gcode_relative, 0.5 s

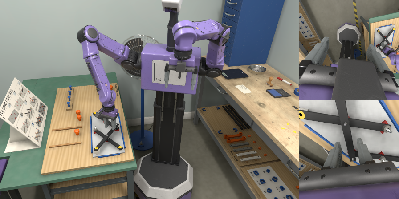R 331 -309 101, 0 0 -100, -22 -98 0, 38. L 520 75 529, 0 0 -100, 0 -100 0, 94. Base. Camera 1370 95 1001, -83 -14 -54, -17 98 2

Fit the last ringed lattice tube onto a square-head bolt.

T1 G91 G1 X-0.9 Y-0.9 Z0.2
T2 G91 G1 X0.1 Y-0.9 Z-0.2
M100 (base) 0.0 0.0 -6.8
